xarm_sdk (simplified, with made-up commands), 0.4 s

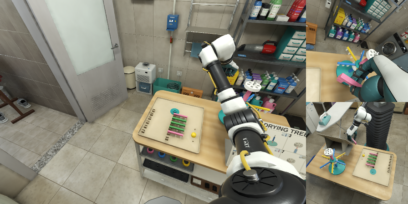R 418 -664 397, 0 1 -100, 7 -100 -1, 6, tips 15 36 124, 23 57 126, 6 58 125, -10 42 56, -22 42 51. Base. Head -30 42. Camera 64 -49 790, 64 -37 -67, -50 -87 0
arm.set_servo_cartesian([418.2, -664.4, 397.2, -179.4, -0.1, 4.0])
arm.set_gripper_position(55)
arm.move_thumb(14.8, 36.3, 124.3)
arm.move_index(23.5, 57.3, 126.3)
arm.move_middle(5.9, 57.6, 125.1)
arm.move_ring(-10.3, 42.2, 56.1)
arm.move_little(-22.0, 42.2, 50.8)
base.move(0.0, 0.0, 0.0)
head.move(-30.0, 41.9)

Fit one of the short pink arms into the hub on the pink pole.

arm.set_servo_cartesian([418.5, -706.6, 435.4, -180.0, 0.2, -1.4])
arm.set_gripper_position(0)
arm.move_thumb(18.2, 61.4, 113.4)
arm.move_index(20.4, 40.5, 119.4)
arm.move_middle(5.3, 45.8, 119.2)
arm.move_ring(-10.1, 42.1, 56.3)
arm.move_little(-21.6, 42.2, 50.6)
base.move(-0.1, 0.1, 0.0)
